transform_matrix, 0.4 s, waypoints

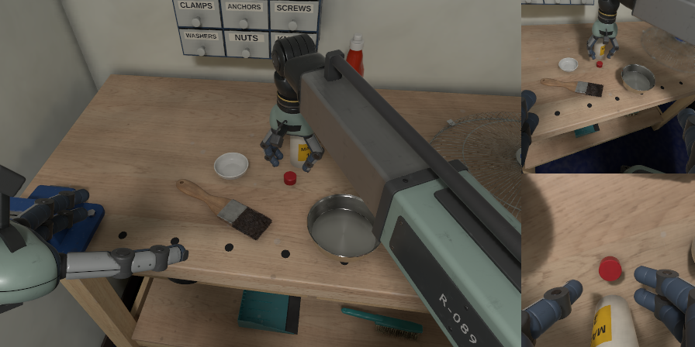R 615 -438 61, 0 0 -100, 94 35 0, 48, tips 0 -33 146, 12 32 146, -12 32 146. L 520 -55 309, 13 -82 -56, -97 -24 11, 126, tips 0 75 145, 12 -74 147, -12 -74 147. Camera 237 -2 643, 50 -46 -73, -71 -71 -4
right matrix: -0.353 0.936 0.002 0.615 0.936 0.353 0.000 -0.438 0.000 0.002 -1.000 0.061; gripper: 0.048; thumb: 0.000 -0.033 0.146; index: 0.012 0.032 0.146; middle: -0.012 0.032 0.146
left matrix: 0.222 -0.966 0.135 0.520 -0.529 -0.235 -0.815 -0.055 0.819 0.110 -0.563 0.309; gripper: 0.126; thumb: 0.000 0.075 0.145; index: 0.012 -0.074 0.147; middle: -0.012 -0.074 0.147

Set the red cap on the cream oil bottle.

right matrix: -0.355 0.935 0.004 0.617 0.935 0.355 0.000 -0.436 -0.001 0.004 -1.000 0.029; gripper: 0.033; thumb: 0.000 -0.025 0.146; index: 0.012 0.024 0.146; middle: -0.012 0.024 0.146
left matrix: 0.222 -0.966 0.135 0.520 -0.529 -0.235 -0.815 -0.055 0.819 0.110 -0.563 0.310
